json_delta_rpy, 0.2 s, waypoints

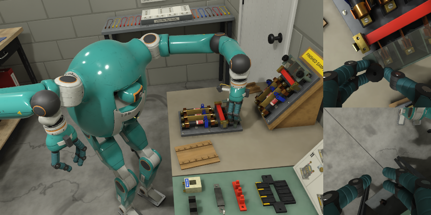R 331 -406 172, 0 0 -100, -5 100 0, 17, tips 0 -17 145, 12 16 146, -12 16 147. L 566 196 76, 0 -1 -100, -21 98 -1, 17, tips 0 16 145, 12 -19 146, -12 -17 146. Base. Camera 965 -596 772, -59 56 -59, 74 66 -11

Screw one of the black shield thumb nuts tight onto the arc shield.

{"right": {"position": {"x": -0.6, "y": 0.6, "z": 0.0}, "thumb": {"thumb_x": 0.0, "thumb_y": 0.6, "thumb_z": 0.0}, "index": {"index_x": 0.0, "index_y": -0.7, "index_z": -0.1}, "middle": {"middle_x": 0.0, "middle_y": -0.5, "middle_z": -0.3}}, "left": {"position": {"x": 0.3, "y": 2.2, "z": 0.1}, "rotation": {"roll": 0.3, "pitch": 0.1, "yaw": -30.3}, "grip": 0.02, "thumb": {"thumb_x": 0.0, "thumb_y": -10.8, "thumb_z": -4.6}, "index": {"index_x": 0.0, "index_y": 12.5, "index_z": -4.3}, "middle": {"middle_x": 0.0, "middle_y": 10.6, "middle_z": -3.8}}, "base": {"forward": 0.0, "left": 0.1, "turn_left": 0.0}}
